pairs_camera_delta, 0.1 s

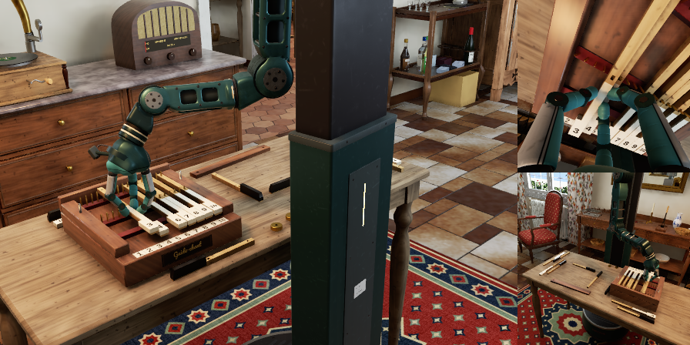R -282 79 1287, 1 93 36, 79 -23 58, 17, tips 0 -19 153, 12 7 152, -14 8 152. Base. Camera 680, -3 -92 -40

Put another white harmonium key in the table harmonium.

position x=+0 y=+2 z=+1 rotation rx=+0.0 ry=+0.0 rz=+0.1 grip=-4 thumb thumb_x=+0 thumb_y=+3 thumb_z=-1 index index_x=-1 index_y=-2 index_z=+0 middle middle_x=+0 middle_y=-2 middle_z=-1 | base forward=+0 left=+0 turn_left=+0.0
